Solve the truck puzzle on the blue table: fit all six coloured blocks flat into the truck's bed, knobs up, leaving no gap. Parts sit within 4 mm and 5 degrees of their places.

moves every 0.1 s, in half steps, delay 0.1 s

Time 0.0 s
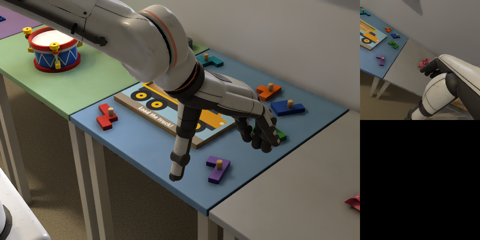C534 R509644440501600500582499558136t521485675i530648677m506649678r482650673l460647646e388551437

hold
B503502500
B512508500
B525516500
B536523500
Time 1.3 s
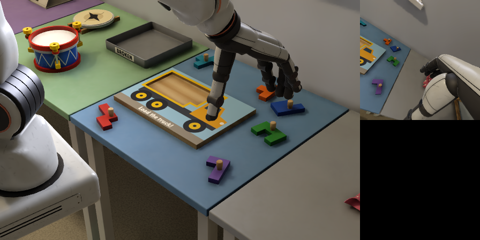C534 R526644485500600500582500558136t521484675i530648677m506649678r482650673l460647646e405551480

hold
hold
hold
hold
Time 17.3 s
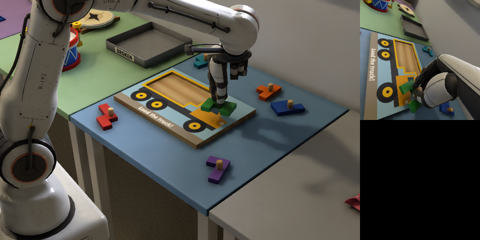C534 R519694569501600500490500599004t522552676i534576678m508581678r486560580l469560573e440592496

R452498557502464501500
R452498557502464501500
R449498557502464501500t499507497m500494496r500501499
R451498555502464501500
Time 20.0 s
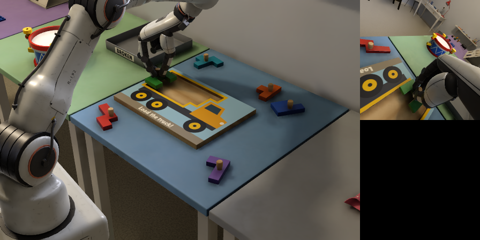C534 R476702621499600500406499535005t522552676i534575678m508580677r486561579l469560572e449614535

R502498497500498500500
R505498494502492501500
R505502494502490501500
R502504497
R501506498
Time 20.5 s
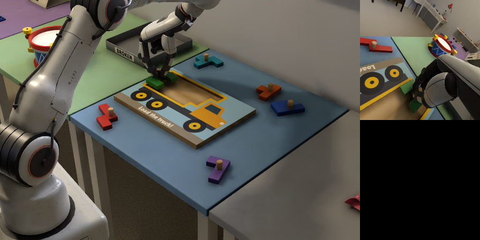C534 R477703620499600501405499530005t522552676i534575678m508580677r486561579l469560572e450615535

R500504497
R500504497
R500504497
R498506499t498508497i499500500
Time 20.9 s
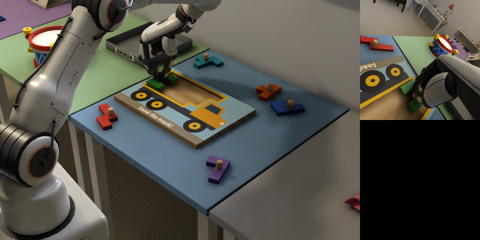C534 R477704620499600501405499530005t522552676i534575678m508580677r486561579l469560572e451615536

R497506498500502500500
R496506499
R497504498
R497502498
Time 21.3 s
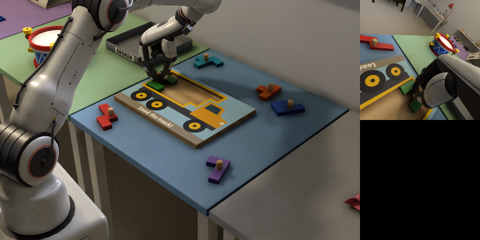C534 R477706620499600500405499531005t521552676i533576678m508581677r486561579l469560572e450616536

R500498497
hold
hold
hold
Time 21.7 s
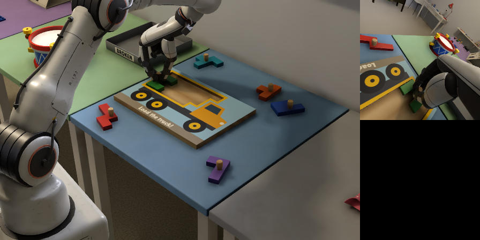C534 R477706620499600500405499531005t521552676i533576678m508581677r486561579l469560572e450616536

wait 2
Rt499506498m500495498
Rt500502500m500498500
Rt500499500i500501500m500501500
Rt500499500i500502500m500501500
Rt500498500i500502500m500502500
